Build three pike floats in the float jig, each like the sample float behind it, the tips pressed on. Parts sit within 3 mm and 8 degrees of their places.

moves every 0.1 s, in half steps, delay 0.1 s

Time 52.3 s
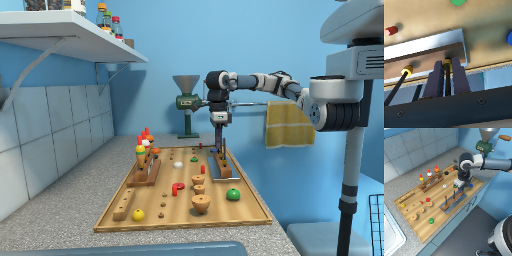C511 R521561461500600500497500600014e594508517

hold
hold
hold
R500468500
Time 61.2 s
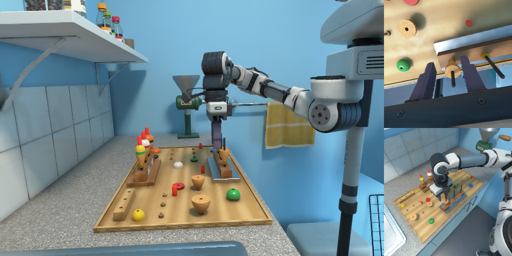C511 R512549424501600500497500600040e556503503

R440550443
R455550431
R472544432
R485534448
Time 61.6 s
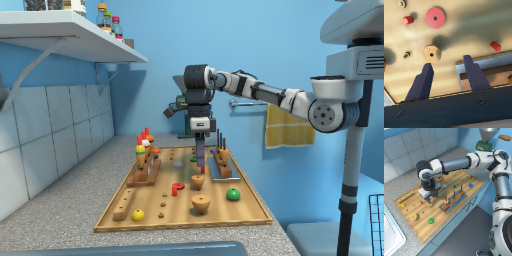C511 R502559411501600500497500600049e543506493

R495518471
R499506489
hold
hold
R500516500
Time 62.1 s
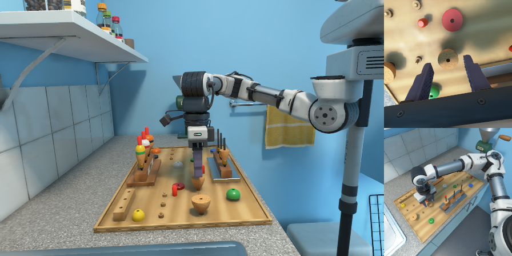C511 R502562407500600500497500600049e540507491

R500532500
R500534500
R500526500
hold
